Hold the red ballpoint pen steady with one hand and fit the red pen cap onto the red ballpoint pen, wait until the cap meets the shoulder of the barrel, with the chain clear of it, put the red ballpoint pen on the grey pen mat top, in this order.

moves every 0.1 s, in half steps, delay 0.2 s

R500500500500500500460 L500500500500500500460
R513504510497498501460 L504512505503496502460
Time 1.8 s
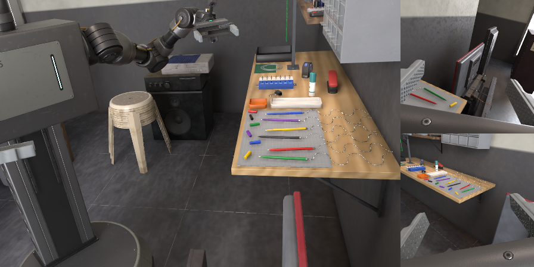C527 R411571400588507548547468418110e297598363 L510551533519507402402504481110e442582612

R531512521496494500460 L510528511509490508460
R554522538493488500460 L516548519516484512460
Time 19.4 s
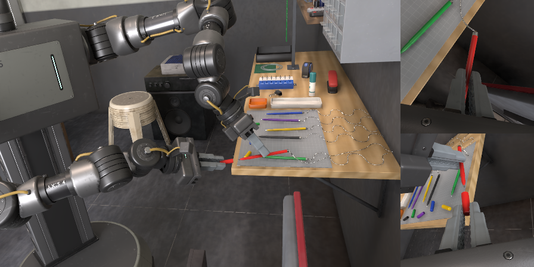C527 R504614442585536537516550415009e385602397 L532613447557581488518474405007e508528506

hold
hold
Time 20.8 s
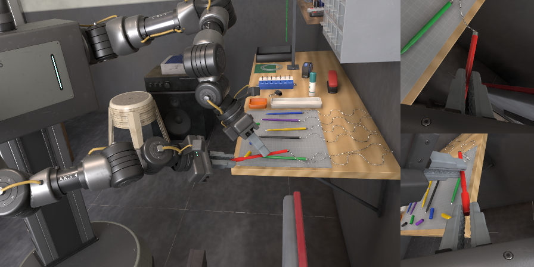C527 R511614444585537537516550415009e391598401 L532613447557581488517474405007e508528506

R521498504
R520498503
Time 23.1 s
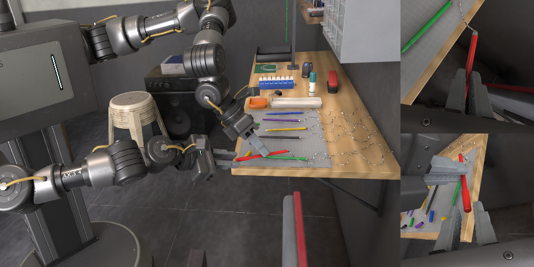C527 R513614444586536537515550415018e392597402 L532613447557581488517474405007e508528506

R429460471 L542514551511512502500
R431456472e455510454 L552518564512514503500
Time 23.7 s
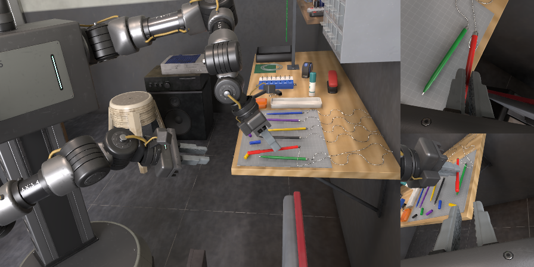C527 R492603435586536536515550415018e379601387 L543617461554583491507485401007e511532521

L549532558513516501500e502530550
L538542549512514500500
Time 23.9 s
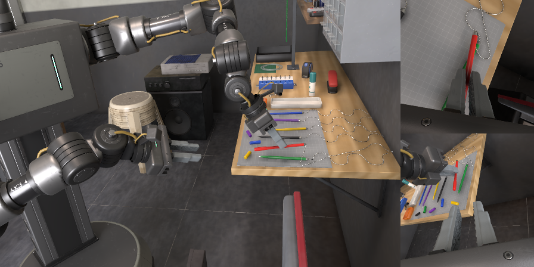C527 R489600433586536536515550415018e376600385 L549619468554584493501491400007e511533527

L521536527510508499500
L506522509505504499500
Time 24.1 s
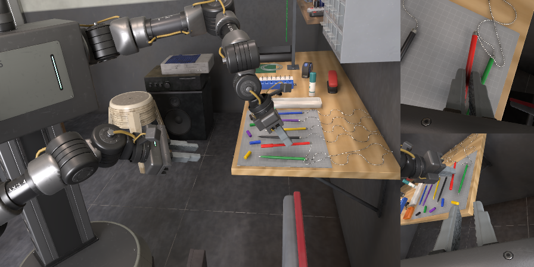C527 R489600433586536537515550415018e376600384 L555623475553585494495496400007e511536533

L498508499
L500502500
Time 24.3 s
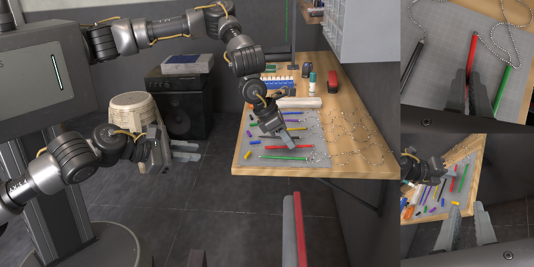C527 R489600434586537537515550415018e377600384 L557627478553585495492500400007e511539535

hold
hold
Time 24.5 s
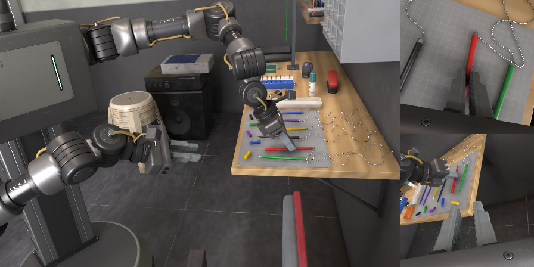C527 R489600433586536537515550415018e377600384 L557628478553585496491500400007e511540534

L500500500500500500515
hold
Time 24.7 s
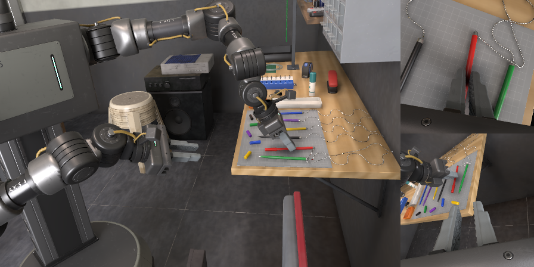C527 R489600434586536537515550415018e377600384 L557628478553585496491500400007e511540534

hold
hold
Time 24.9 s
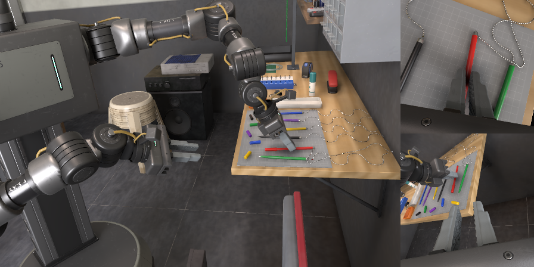C527 R489600433586536537515550415018e377600384 L557628478553585496491500400010e511540534

L498496499
L488480500
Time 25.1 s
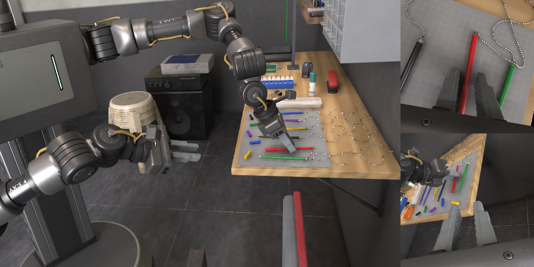C527 R489600434586536537515550415018e377600384 L557628478553585496491500400022e511540534

L478458501
L466434503
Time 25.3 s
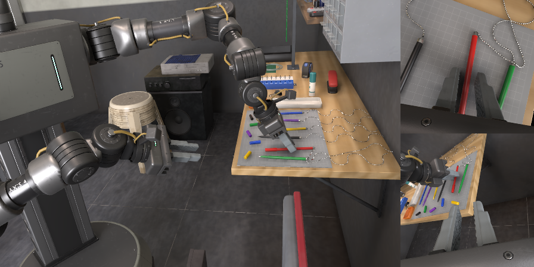C527 R489600434586536537515550415018e377600384 L557628478553585496491500400022e511540534

L456418503
L455414505
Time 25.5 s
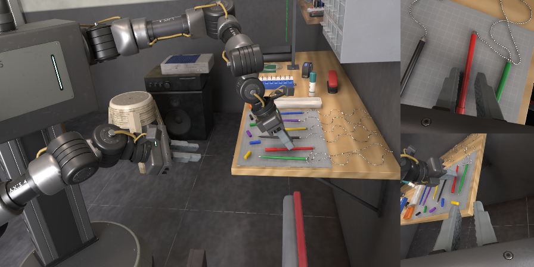C527 R489600433586536537515550415018e377600384 L556626478553585495491500400022e511538536

L463426503e491456511
L477454503
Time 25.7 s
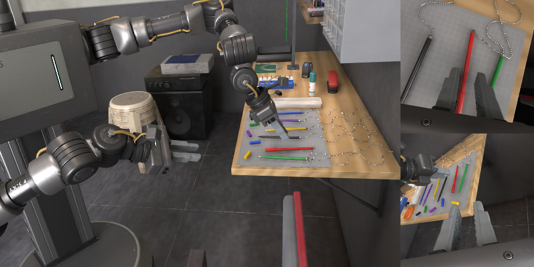C527 R489600434586536537515550415018e377600384 L551616479553585495491500400022e510534538

hold
R500500500
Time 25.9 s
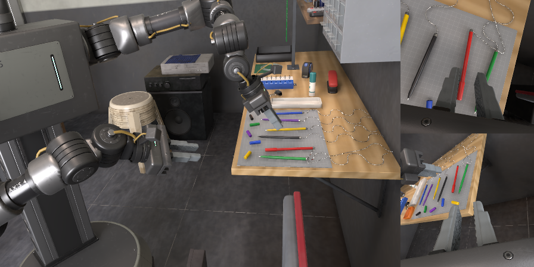C527 R489600434586536537515550415018e377600384 L547607479553585495491500400022e509529539

L500500500
hold
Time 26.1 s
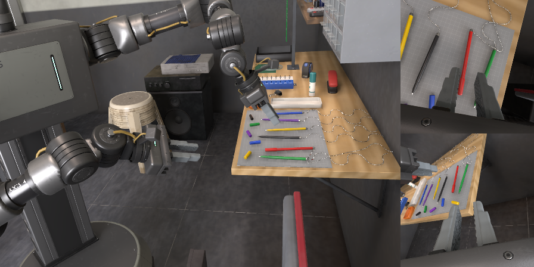C527 R489600433586536537515550415018e377600384 L546605479553585495491500400022e509528539

L498498499
hold
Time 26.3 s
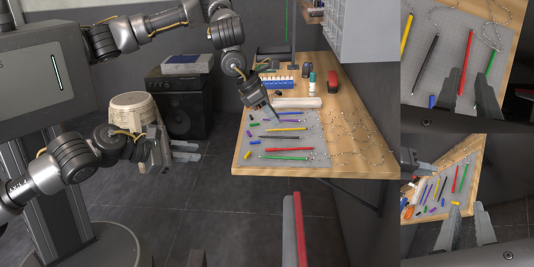C527 R489600434586536537515550415018e377600384 L546606479553585495491500400022e509528539

hold
hold
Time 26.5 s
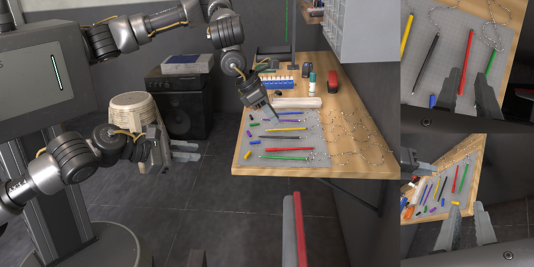C527 R489600434586536537515550415018e377600384 L545605479553585496491500400022e509528539

hold
hold
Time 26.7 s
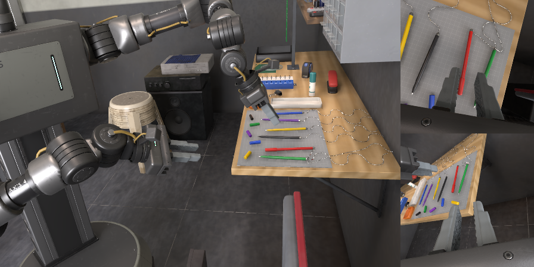C527 R489600434586536537515550415018e377600384 L546605479553585496491500400022e509528539

hold
hold
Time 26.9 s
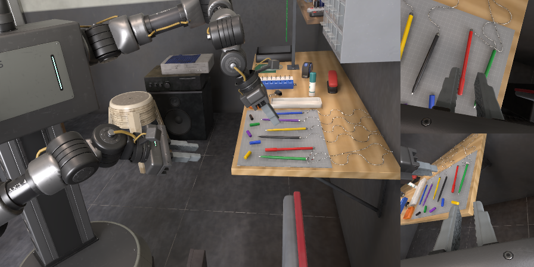C527 R489600434586536537515550415018e377600384 L546605479553585496491500400022e509528539

hold
hold
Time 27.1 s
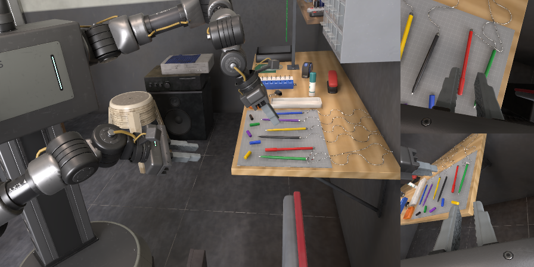C527 R489600434586536537515550415018e377600384 L546605479553585496491500400022e509528539

done
